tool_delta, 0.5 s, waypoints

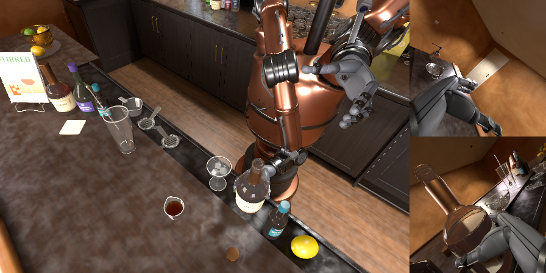R 149 642 366, -32 10 -94, -95 2 32, 81, tips 13 -6 104, 17 95 101, 2 92 104, -11 92 101. L 187 207 290, -89 -5 -46, -44 -16 88, 81, tips 13 10 103, 18 -89 104, 3 -89 105, -11 -90 102. Camera 708, 0 73 68, 100 0 0

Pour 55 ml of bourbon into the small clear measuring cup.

R498500499500500500500t500495499i500506496m500506497r500505496 L500500500
